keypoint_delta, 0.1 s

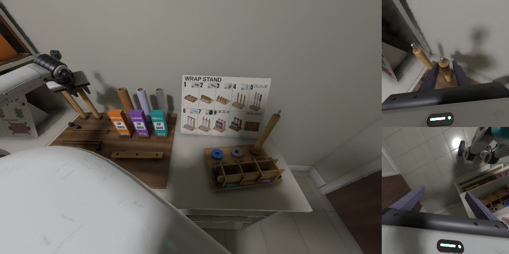R 474 214 -75, 0 100 0, -83 0 56, 128. L -567 342 595, -40 71 59, 83 0 56, 45. Base. Head 34 45. Camera 526, 0 71 71, 100 0 0

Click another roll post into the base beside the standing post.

R500500500 L498503503467500477534501522 B500500500
